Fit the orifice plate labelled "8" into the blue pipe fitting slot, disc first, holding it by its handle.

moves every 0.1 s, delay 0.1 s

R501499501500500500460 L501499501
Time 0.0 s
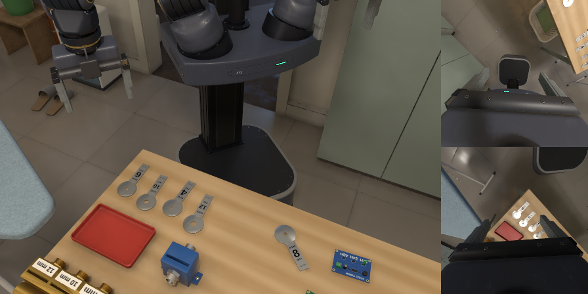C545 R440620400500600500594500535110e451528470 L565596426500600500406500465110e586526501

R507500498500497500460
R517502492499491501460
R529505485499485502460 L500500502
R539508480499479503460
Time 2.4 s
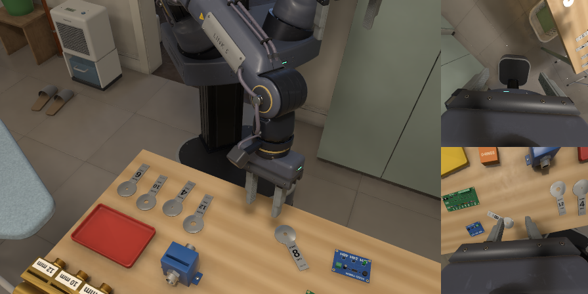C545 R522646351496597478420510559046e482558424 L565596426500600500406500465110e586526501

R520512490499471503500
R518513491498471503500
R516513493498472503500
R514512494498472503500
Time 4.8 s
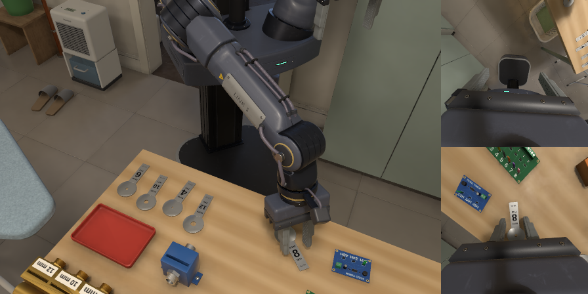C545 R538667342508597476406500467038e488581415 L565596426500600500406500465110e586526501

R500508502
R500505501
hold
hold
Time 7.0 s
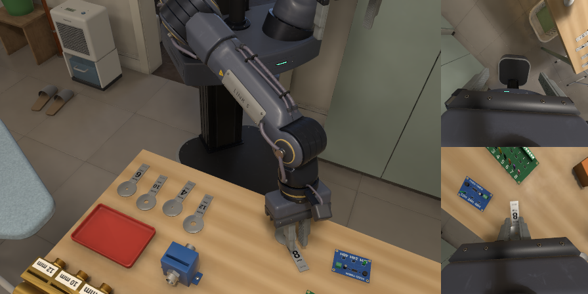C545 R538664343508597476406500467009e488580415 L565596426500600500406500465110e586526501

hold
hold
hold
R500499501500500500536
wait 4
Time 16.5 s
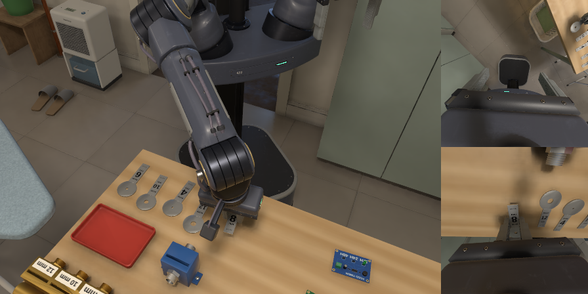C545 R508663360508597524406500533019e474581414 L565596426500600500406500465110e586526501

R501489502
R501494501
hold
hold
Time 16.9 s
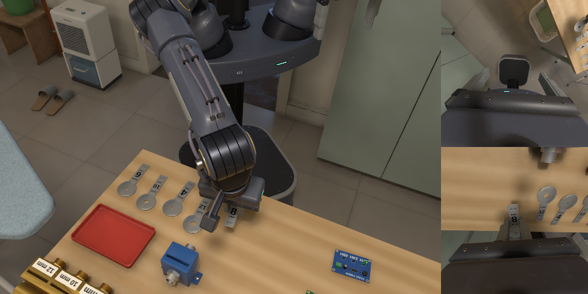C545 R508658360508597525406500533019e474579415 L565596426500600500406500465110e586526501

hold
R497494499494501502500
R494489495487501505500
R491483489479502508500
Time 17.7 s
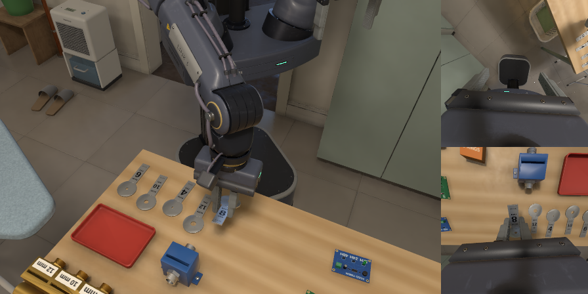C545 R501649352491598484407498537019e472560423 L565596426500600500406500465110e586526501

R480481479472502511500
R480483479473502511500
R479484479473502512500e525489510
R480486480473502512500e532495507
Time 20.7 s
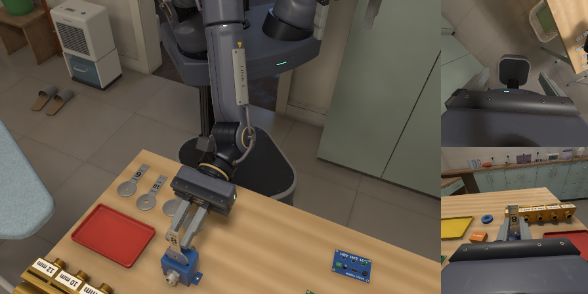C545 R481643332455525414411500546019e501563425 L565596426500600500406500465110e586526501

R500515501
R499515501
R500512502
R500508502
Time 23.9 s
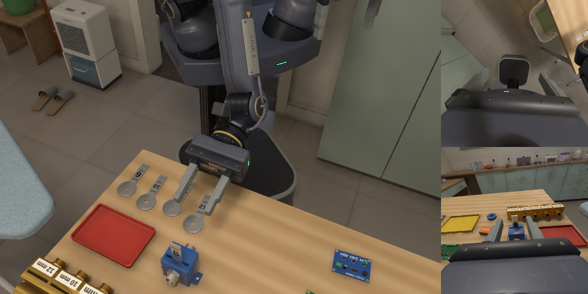C545 R488634344455525414411499546050e503552434 L565596426500600500406500465110e586526501

hold
hold
hold
hold
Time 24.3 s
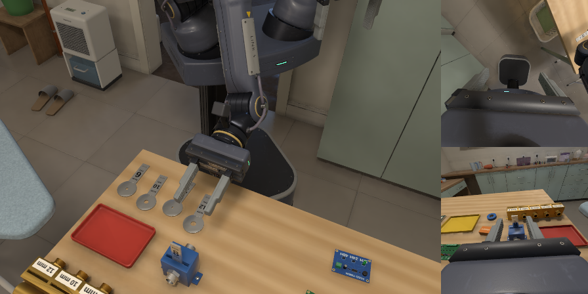C545 R488634344455525414411499546050e503552434 L565596426500600500406500465110e586526501

hold
hold
hold
hold
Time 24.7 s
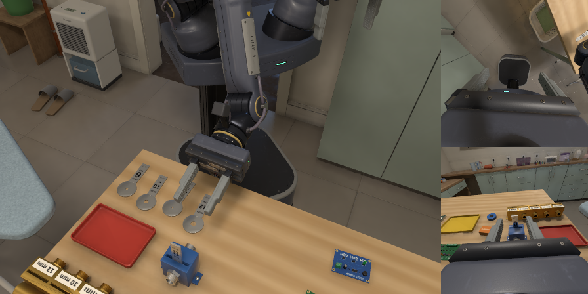C545 R488634344455525414411499546050e503552434 L565596426500600500406500465110e586526501

done
